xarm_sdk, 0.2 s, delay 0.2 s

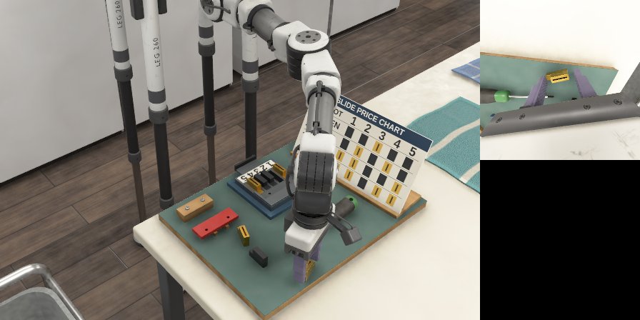R 902 -217 48, 2 0 -100, 47 -88 1, 53. Camera 1483 -721 915, -66 41 -63, 52 85 0
arm.set_servo_cartesian([902.1, -216.6, 48.3, 179.3, -0.7, 28.2])
arm.set_gripper_position(408)

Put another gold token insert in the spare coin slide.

arm.set_servo_cartesian([902.2, -216.6, 48.0, 179.3, -0.8, 28.2])
arm.set_gripper_position(99)
